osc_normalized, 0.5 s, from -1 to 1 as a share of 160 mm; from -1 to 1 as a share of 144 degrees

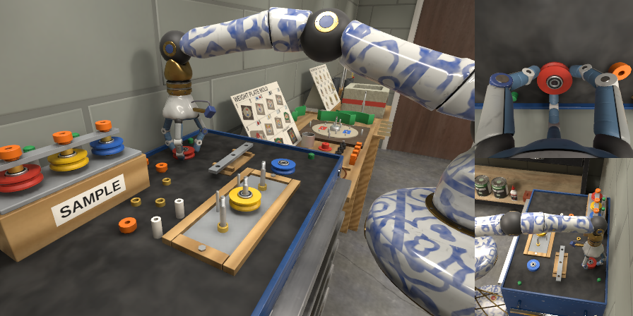R 691 54 17, 0 -1 -100, 50 87 0, 53, tips 0 -33 147, 31 18 147, -30 18 147. Base. Camera 234 569 295, 45 -79 -41, -87 -50 1

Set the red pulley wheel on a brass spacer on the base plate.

[-0.082, 0.066, 0.087, 0.000, 0.000, 0.000, 0.48, 0.000, 0.029, -0.016, -0.043, -0.025, -0.017, 0.043, -0.026, -0.016, 0.000, 0.000, 0.000]
